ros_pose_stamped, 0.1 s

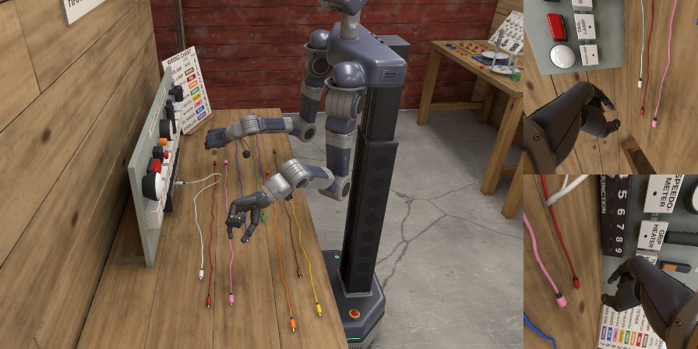R 516 -171 911, 23 -73 -64, 96 29 0, 12, tips 15 27 125, 15 66 126, 6 44 74, -10 40 66, -21 40 59. L 420 491 973, 33 69 -65, -90 43 0, 13, tips 15 -27 124, 15 -66 125, 6 -44 74, -10 -40 66, -21 -39 60. Base. Camera 408 1407 1733, -5 -85 -52, -100 6 0
right_pose: {position: {x: 0.5156, y: -0.1714, z: 0.9112}, orientation: {x: 0.539, y: 0.729, z: -0.251, w: 0.340}}
right_gripper: {position: 0.0125}
right_thumb: {thumb_x: 0.0148, thumb_y: 0.0274, thumb_z: 0.1248}
right_index: {index_x: 0.0150, index_y: 0.0662, index_z: 0.1257}
right_middle: {middle_x: 0.0062, middle_y: 0.0436, middle_z: 0.0740}
right_ring: {ring_x: -0.0098, ring_y: 0.0400, ring_z: 0.0661}
right_little: {little_x: -0.0211, little_y: 0.0395, little_z: 0.0592}
left_pose: {position: {x: 0.4205, y: 0.4911, z: 0.9730}, orientation: {x: -0.487, y: 0.766, z: 0.224, w: 0.355}}
left_gripper: {position: 0.0127}
left_thumb: {thumb_x: 0.0150, thumb_y: -0.0272, thumb_z: 0.1244}
left_index: {index_x: 0.0151, index_y: -0.0660, index_z: 0.1252}
left_middle: {middle_x: 0.0062, middle_y: -0.0438, middle_z: 0.0742}
left_ring: {ring_x: -0.0099, ring_y: -0.0405, ring_z: 0.0658}
left_little: {little_x: -0.0213, little_y: -0.0390, little_z: 0.0597}
base: {forward: 0.0000, left: 0.0000, turn_left: 0.000}

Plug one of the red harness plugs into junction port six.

right_pose: {position: {x: 0.5160, y: -0.1785, z: 0.8899}, orientation: {x: 0.591, y: 0.687, z: -0.276, w: 0.320}}
right_gripper: {position: 0.0124}
right_thumb: {thumb_x: 0.0149, thumb_y: 0.0274, thumb_z: 0.1248}
right_index: {index_x: 0.0148, index_y: 0.0662, index_z: 0.1257}
right_middle: {middle_x: 0.0061, middle_y: 0.0438, middle_z: 0.0734}
right_ring: {ring_x: -0.0099, ring_y: 0.0399, ring_z: 0.0654}
right_little: {little_x: -0.0208, little_y: 0.0396, little_z: 0.0592}
left_pose: {position: {x: 0.4203, y: 0.4913, z: 0.9729}, orientation: {x: -0.487, y: 0.766, z: 0.224, w: 0.355}}
left_gripper: {position: 0.0126}
left_thumb: {thumb_x: 0.0148, thumb_y: -0.0268, thumb_z: 0.1241}
left_index: {index_x: 0.0144, index_y: -0.0663, index_z: 0.1250}
left_middle: {middle_x: 0.0061, middle_y: -0.0435, middle_z: 0.0748}
left_ring: {ring_x: -0.0099, ring_y: -0.0405, ring_z: 0.0659}
left_little: {little_x: -0.0211, little_y: -0.0390, little_z: 0.0598}
